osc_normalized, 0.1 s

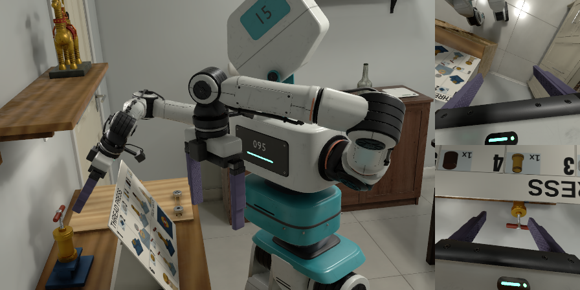R 511 -359 225, 44 -33 -83, 60 80 0, 106. L 411 159 359, 0 0 -100, 0 100 0, 128. Base. Camera 892 840 810, -55 -76 -35, -80 60 -6

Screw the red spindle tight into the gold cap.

[-0.072, -0.118, -0.006, 0.000, 0.000, 0.000, -0.65, 0.000, 0.000, 0.000, 0.000, 0.000, 0.000, -1.00, 0.000, 0.000, 0.000]
